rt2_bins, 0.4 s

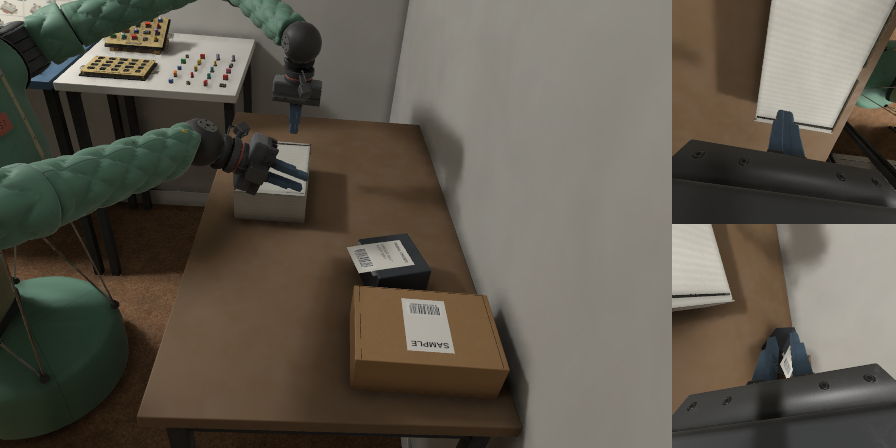R 828 -221 157, 90 12 -42, 42 5 91, 17. L 809 37 145, -5 1 -100, -100 4 5, 0. Base. Camera 830 -1079 704, 8 79 -60, 100 -3 9

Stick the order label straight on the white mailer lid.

0 165 49 125 129 118 146 199 128 128 128 128 128 128 255 128 128 128
